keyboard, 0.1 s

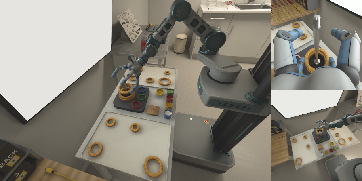R -114 485 607, -69 47 -55, -18 63 76, 132, tips 0 -70 158, 70 0 158, 0 81 157, -81 0 157. Base. Camera 632, -4 67 74, 100 6 0

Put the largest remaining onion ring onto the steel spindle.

> f6 x15
